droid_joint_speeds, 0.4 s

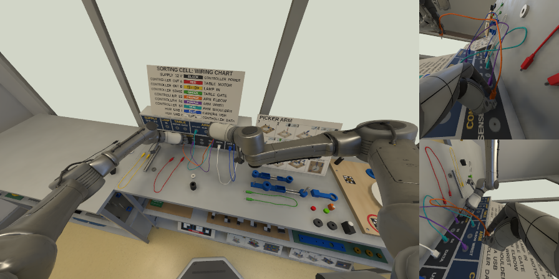R joints 66 55 -88 123 -8 -46 39, 634 -49 1063, 78 -4 -63, 21 96 20, 0, tips 17 40 134, 18 60 136, 7 48 68, -11 46 60. L joints 46 35 -42 65 112 -45 -116, 779 138 867, 63 -34 -70, 28 94 -20, 9, tips 16 -33 134, 16 -69 136, 7 -48 73, -11 -44 66. Torso joints 798. Base. Camera 139 -3 1500, 72 -2 -70, -3 -100 0

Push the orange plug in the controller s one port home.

[0.00, 0.00, 0.00, 0.00, 0.00, 0.00, 0.00, 1.00, 0.000, 0.000, 0.000, 0.000, 0.000, 0.000, 0.000, 0.000, 0.000, 0.000, 0.000, 0.000, -0.04, 0.03, -0.03, 0.10, -0.04, 0.09, 0.08, 0.97, -0.001, -0.008, 0.003, 0.000, 0.012, 0.000, 0.000, 0.001, 0.017, -0.002, 0.003, 0.008, 0.000, 0.000, 0.000, 0.000]
